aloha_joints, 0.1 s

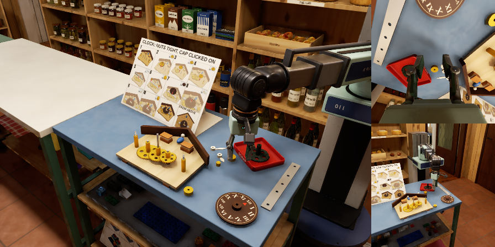R joints 20 96 100 100 0 -95 -58, 667 -224 92, 0 -1 -100, 62 -79 1, 40. Torso joints 584. Base. Camera 1303 66 621, -67 -52 -53, -61 79 0
[0.345, 1.670, 0.100, 0.100, -0.006, -1.666, -1.013, 0.42, 0.584, 0.000, 0.000, 0.000]

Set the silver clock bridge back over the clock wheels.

[0.274, 1.648, 0.078, 0.078, -0.001, -1.653, -0.735, 0.42, 0.584, 0.000, 0.000, 0.000]
